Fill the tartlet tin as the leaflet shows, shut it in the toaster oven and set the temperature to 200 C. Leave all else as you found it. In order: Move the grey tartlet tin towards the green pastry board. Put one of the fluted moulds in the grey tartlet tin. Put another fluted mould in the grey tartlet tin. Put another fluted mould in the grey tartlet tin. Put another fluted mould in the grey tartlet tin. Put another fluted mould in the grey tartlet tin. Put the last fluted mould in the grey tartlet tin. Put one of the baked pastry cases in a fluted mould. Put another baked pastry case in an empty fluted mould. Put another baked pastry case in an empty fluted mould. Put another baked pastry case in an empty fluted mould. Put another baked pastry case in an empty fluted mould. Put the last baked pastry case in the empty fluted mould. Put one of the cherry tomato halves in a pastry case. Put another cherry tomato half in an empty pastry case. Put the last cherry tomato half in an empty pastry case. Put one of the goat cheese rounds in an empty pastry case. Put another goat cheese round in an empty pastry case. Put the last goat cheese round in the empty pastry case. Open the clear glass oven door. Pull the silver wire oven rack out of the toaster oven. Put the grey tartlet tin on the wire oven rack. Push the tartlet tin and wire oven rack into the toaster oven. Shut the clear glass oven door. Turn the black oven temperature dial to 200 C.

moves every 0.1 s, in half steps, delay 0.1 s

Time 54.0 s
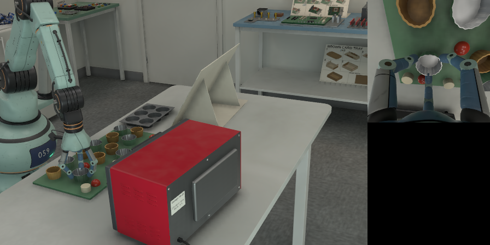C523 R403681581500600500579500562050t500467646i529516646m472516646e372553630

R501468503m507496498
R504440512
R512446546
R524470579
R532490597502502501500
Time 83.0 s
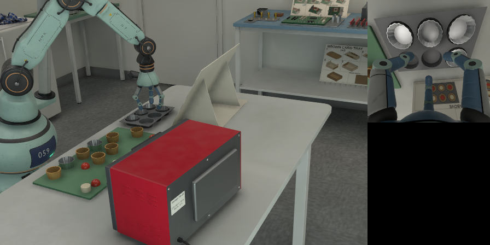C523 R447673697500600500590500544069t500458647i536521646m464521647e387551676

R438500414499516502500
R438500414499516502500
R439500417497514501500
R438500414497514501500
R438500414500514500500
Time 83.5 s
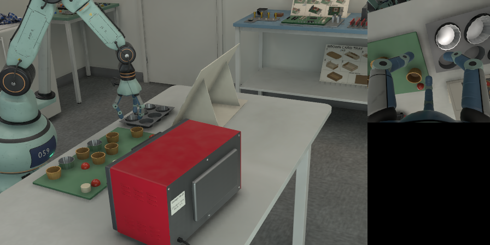C523 R431673676500600500595500532069t500458647i537521646m463521647e375543666

R438500414500514500500
R440498415497514501500
R440500415497514501500
R438502414499512502500
R439506417499510502500
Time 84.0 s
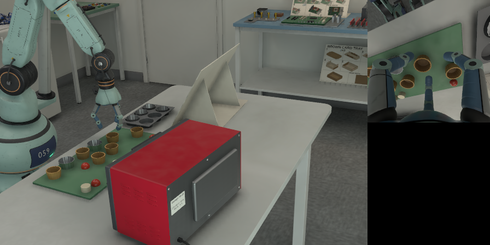C523 R413673651500600501598499518069t500458647i537521646m463521647e364539660

R448508427497508501500
R459510442
R474508463
R488504482
R496502494
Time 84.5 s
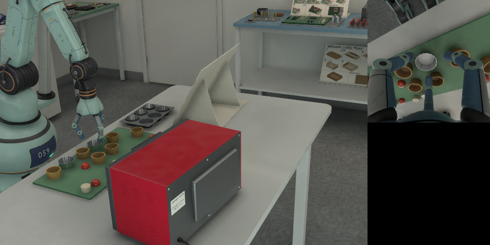C523 R403675638500600501599499515069t500458647i537521646m463521647e362538657

hold
hold
hold
R503514493
R508526486
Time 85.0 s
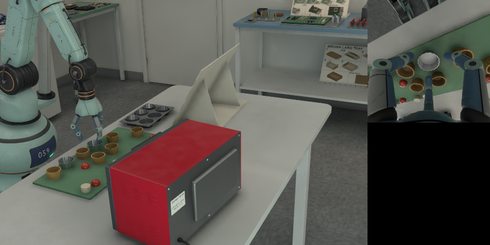C523 R403676637500600500599500515069t500458647i537521646m463521647e363539657

R506528490
R502524496
R500514500
hold
R500500500
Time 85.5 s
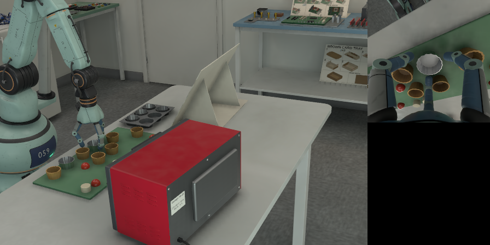C523 R404682635500600500599500515069t500458647i537521646m463521647e368542654

Rt500506500i495497500m505497500
Rt500512500i490494500m510494500
Rt500512500i490494500m510494500
Rt500512500i490494500m510494500
Rt500501499i499499499m502499499
Rt500504498i495497498m506496498
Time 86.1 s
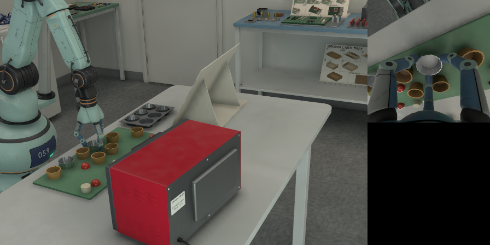C523 R404681635500600500599500515051t500468647i529517647m471517647e368542654

Rt500505497i492495496m508495496
Ri492496497
Ri493496498m507496498
hold
hold
R502470501
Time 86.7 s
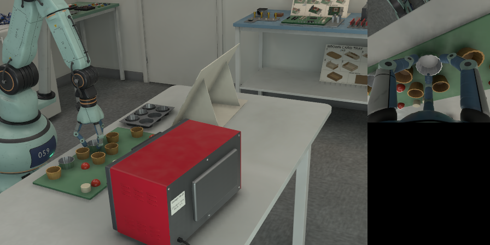C523 R404682635500600500599500515049t500468646i528517646m471516646e368542654

R506444507
R523450533500494500500
R543470559500488500500
R557488573502484501500
R561496579502482501500
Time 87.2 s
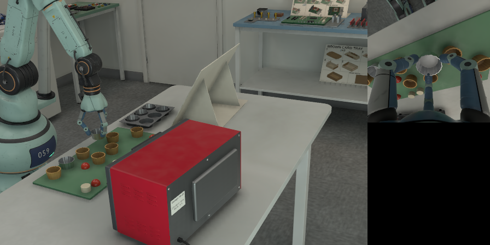C523 R412671646500600500597500522049t500468646i528517646m471516646e363538660

R563500584502482501500
R561502583502484501500
R561502583501484498500
R561502583501482498500
R563500584503482499500
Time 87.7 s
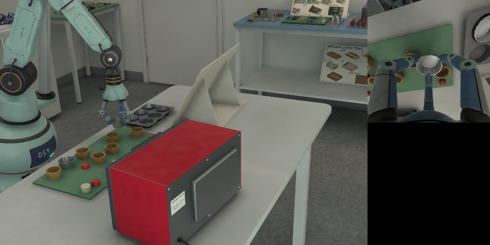C523 R429671668500600499593501538049t500468646i528517646m471516646e373542665

R563502584503482499500
R562502581503482499500
R562502581502484501500
R562502581502486501500
R560504581501488498500
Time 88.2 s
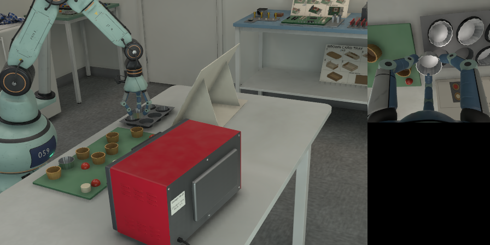C523 R444671689499600499586501551049t500468646i528517646m471516646e386550673

R549506570501492498500
R540508555
R527506535
R513502516
R504500506
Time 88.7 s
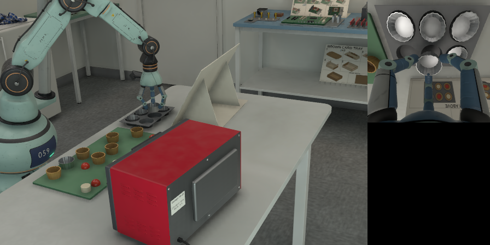C523 R455673704499600499584501555049t500468646i528517646m471516646e393555680

hold
hold
Rm508497498
R500500500
hold
R500504500
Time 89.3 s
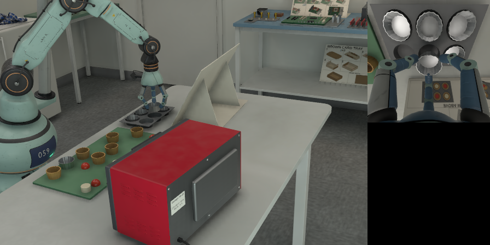C523 R456673704500600500584500555049t500468646i529517646m472517646e393556680

R500520500
R500538500
R500542500
R498536499t500504499i495496498m506497498
R500520500t500501500i498499500m502499500
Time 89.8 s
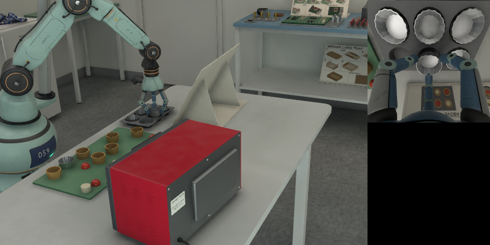C523 R456680704500600500584501555049t500468646i529517646m472517646e397559681

Rt500499500i501501500m499501500
R500500500t500497500i503502500m497502500
Rt500496500i504502500m496502500
Ri503502500
Rm497502500
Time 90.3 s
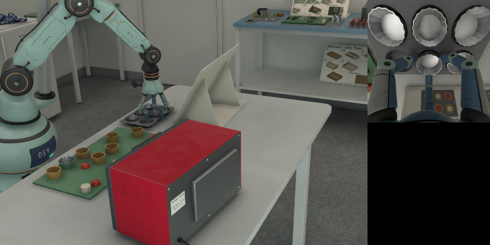C523 R455682704500600500584500555058t500464646i533519646m468519646e397560681

hold
Rm499501500
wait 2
R497472497t500495500i504502500m497502500
R490446487
R470454458t500495500m497501500
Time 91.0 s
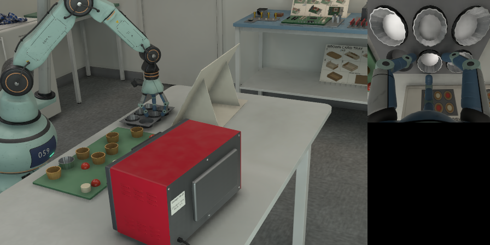C523 R455678704500600500584500555063t500461646i534520646m466520646e394556680

R452476431
R445492417
R442498414
R441500416
R440500413
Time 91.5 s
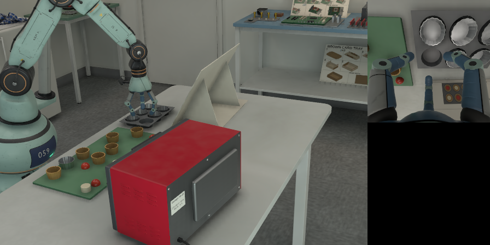C523 R441673684500600500584500555068t500458646i537521646m464521646e382547669

R440500413
R441500416
R440500413
R441500416
R440500413
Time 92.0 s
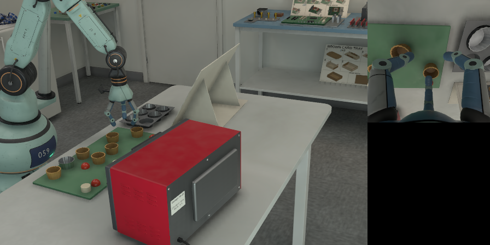C523 R425673660500600501584499555068t500458646i537521646m464521646e371541661

R442500414
R440500413
R440500413
R439500411
R441500411
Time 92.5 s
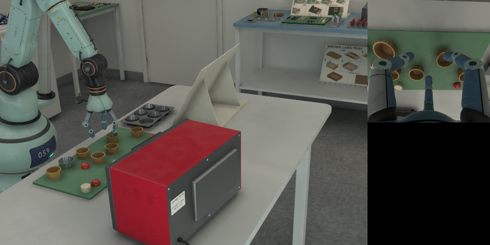C523 R407673634500600501584499555068t500458646i537521646m464521646e363539656

R440500413
R440500413
R440504413
R442506414
R448508425
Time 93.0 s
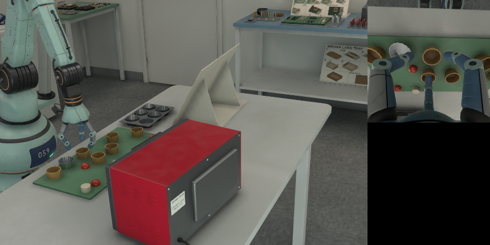C523 R392673613501600501584499555068t500458646i537521646m464521646e361540650

R459510440
R476508462
R489506480
R497502492
R499500497
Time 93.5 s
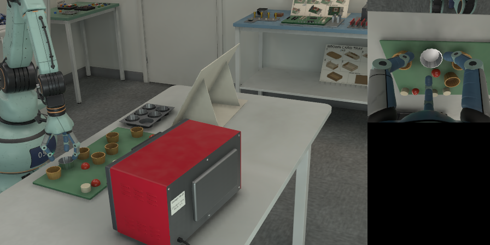C523 R385675602500600501584500555068t500458646i537521646m464521646e361541645

hold
hold
R503514508
R506526513
R504530510
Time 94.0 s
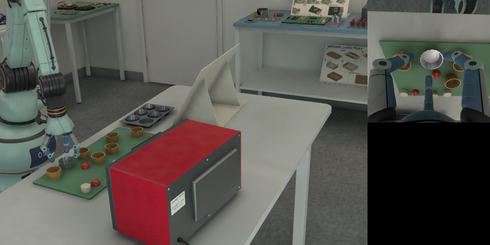C523 R385678603500600500584500555068t500458646i537521646m464521646e362542644

R501526503
R500516500
hold
R500500500498498499500
Rt500505500i495497500m505497500
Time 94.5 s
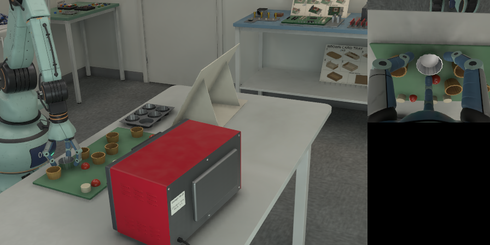C523 R385682603500600500583500555068t500458646i537521646m464521646e364544641

R500500500500500500500t500511500i490494500m510494500
Rt500511500
Rt500511500i490495500m510494500
Rt500501500i499500500m501499500
Rt500503499i495497498m505497498
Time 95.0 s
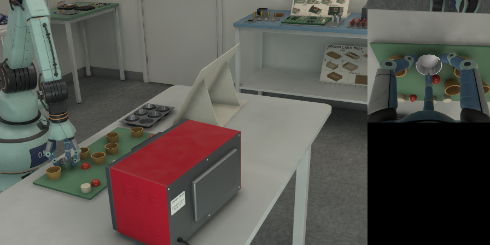C523 R385682603500600500583500555050t500468647i529517647m472516647e364544641

R500500500t500505498i493495497m508496497
hold
Ri493496498m507496498
hold
hold
R503468503
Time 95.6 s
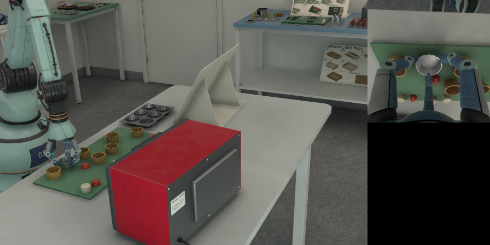C523 R385681603500600500583500555049t500467647i528516646m472516646e364544641

R509440510
R527450539
R548472567
R561490583
R566496587
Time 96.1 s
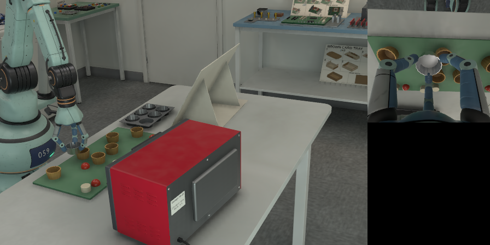C523 R395671616500600499583501555049t500467647i528516646m472516646e359538653

R566500592
R565502589
R565502589
R565502591
R565500591
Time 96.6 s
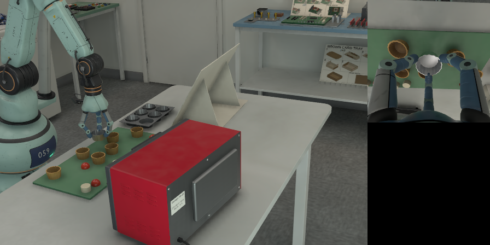C523 R414671643499600499583501555049t500467647i528516646m472516646e364539658

R566500592
R568502592
R567502590
R565502589
R565502591
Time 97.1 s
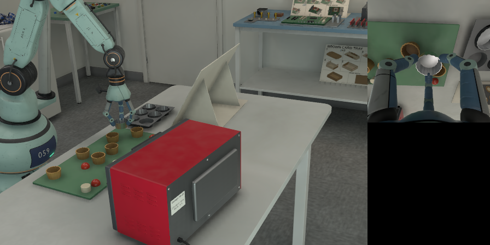C523 R430671665499600498583501555049t500467647i528516646m472516646e374543664

R566504592
R565506589503500499500
R558508580
R545508564
R528506537
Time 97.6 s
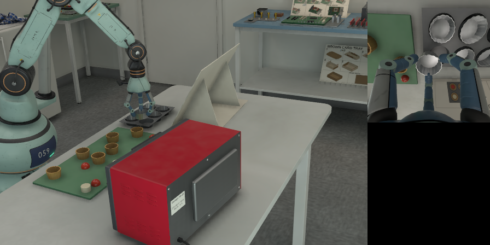C523 R446673686499600499583501555049t500467646i528516646m472516646e386549672

R514504519
R504502506
R501500503
hold
hold
hold
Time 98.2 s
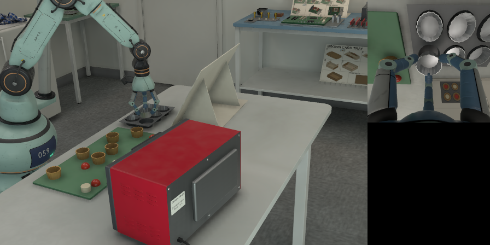C523 R448673689500600500583500555049t500467647i528516646m472516646e387550673

R500520500
R500540500
R502542501
R500536500t500504499i495497499m505497499
R500520500t500501500i498499500m502499500
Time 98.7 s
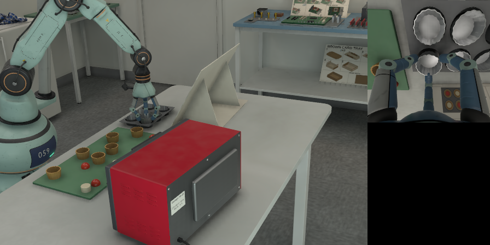C523 R448681689500600500583500555049t500467647i528516646m472516646e392554674

Rt500499500i501501500m499501500
Rt500497500i503502500m497502500
Rt500495500i504502500m495503500
Rt500494500i505503500m495503500
Rt500496500i505503500
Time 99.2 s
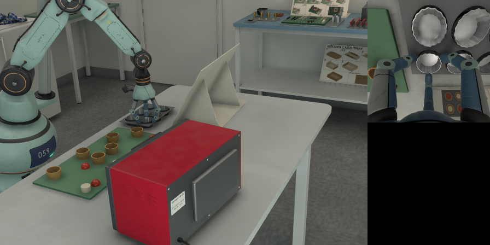C523 R448682689500600500583500555058t500462647i532518646m468518646e392554674

Ri505503500
hold
hold
hold
R497478490
R494458478i501501501
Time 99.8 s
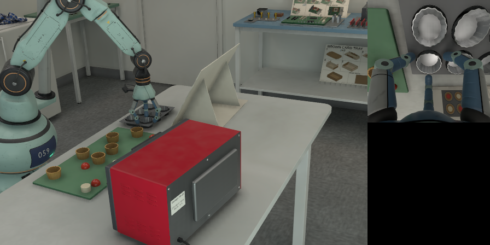C523 R448682689500600500583500555064t500460647i536521646m466519646e391553673

R487466452i498499500
R483484426
R481496414
R481498414
R482500428
